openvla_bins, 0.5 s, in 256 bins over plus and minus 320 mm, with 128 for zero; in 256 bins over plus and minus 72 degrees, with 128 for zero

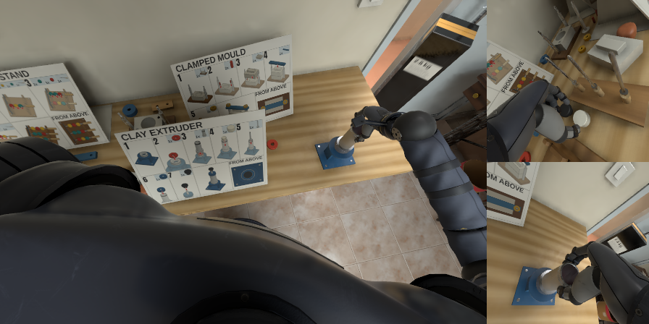R 362 -97 663, 0 37 93, 16 -92 37, 38, tips 13 20 124, 24 73 125, 6 73 125, -10 43 56, -22 42 51. L -612 88 712, 0 37 93, -49 81 -32, 28, tips 15 -17 125, 15 -76 126, 6 -43 75, -10 -40 66, -21 -39 59. Base. Head 18 68. Camera 758, 0 -37 -93

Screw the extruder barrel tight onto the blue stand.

128 128 128 129 161 208 62 129 128 128 128 128 128 128 128 128 128 128 128 128 128 128 128 128 128 128 128 128 76 128 128 128 128 128 128 128 128 128 128 128 128 128 128 128 128 128 128 128 128
